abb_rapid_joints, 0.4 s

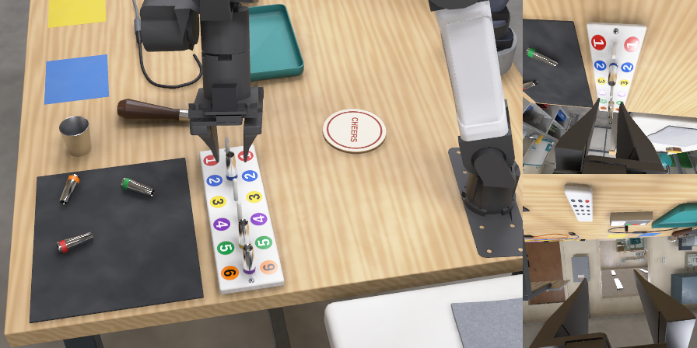R joints -41 -70 156 34 42 -31, 263 -327 140, 93 18 -32, -24 96 -14, 75. L joints 10 17 93 73 114 98, 401 273 79, 2 42 -91, -100 5 0, 33. Camera 374 1004 794, -1 -69 -72, -100 4 -3
T_ROB_R: MoveAbsJ [-40.5,-70.5,155.6,33.6,42.0,-30.6], vmax, fine, tool0;
T_ROB_R: g_MoveTo 75.0;
T_ROB_L: MoveAbsJ [9.6,17.0,93.2,72.7,114.4,97.5], vmax, fine, tool0;
T_ROB_L: g_MoveTo 32.6;

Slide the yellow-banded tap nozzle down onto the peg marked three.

T_ROB_L: MoveAbsJ [-3.1,16.7,92.2,74.5,113.8,97.9], vmax, fine, tool0;
